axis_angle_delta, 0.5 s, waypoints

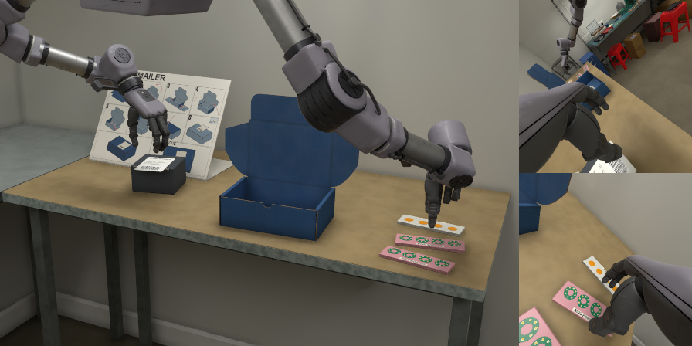R 416 -452 873, 0 0 -100, 86 50 0, 66, tips 15 6 124, 24 87 125, 5 87 125, -11 40 66, -27 38 60. L 119 192 956, 0 -1 -100, -17 99 -1, 66, tips 15 -7 125, 24 -87 125, 5 -87 126, -11 -40 66, -27 -38 59. Base. Camera -804 -1121 1415, 67 67 -32, 71 -71 1

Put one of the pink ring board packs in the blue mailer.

right position: 0.0 0.3 -6.0; gripper: 6.6; thumb: 0.0 0.0 0.0; index: 0.0 0.0 0.0; middle: 0.0 0.0 0.0; ring: 0.0 0.1 -0.1; little: 0.0 0.0 0.0
left position: 0.0 0.0 0.0; gripper: 6.6; thumb: 0.0 0.0 0.0; index: 0.0 0.0 0.0; middle: 0.0 0.0 0.0; ring: 0.0 0.0 0.0; little: 0.0 0.0 0.0
base: 0.0 0.0 0.0
